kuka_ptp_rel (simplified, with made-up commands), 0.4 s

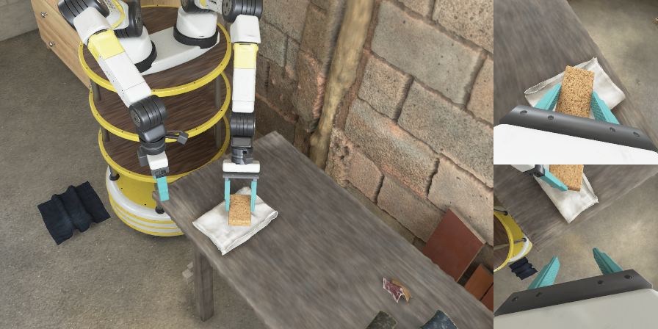R joints 37 44 32 80 -35 59 -69, 677 -351 214, 7 1 -100, 96 -28 6, 78. L joints -14 63 7 82 -28 7 4, 765 -133 62, 44 -32 -84, -59 -81 0, 66. Camera 1624 -768 1379, -55 42 -73, 58 82 3

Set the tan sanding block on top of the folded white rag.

L: PTP_REL {A1 -2.61, A2 3.01, A3 -2.18, A4 -1.06, A5 0.68, A6 -2.35, A7 1.30}
L: GRIP(46.2)
